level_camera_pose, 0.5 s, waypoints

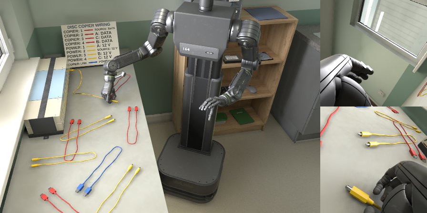R -266 981 1300, 19 98 -8, -38 0 -92, 11, tips 14 22 91, 14 56 92, 5 36 62, -8 34 55, -18 33 50. L 220 848 1033, -54 49 -68, 50 84 21, 81, tips 13 10 103, 18 -89 104, 3 -90 105, -11 -90 102, -24 -88 86. Base. Camera 1783, 0 62 79, 100 -1 0
R433745575519598492462500408011t500500500i500500500m500500500r500500500l500500500 L555712508446549432550584521081t500500500i500500500m500500500r500500500l500500500 B500500500

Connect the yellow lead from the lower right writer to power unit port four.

R433746575519598492462500408002t501506500i502490500l500500499
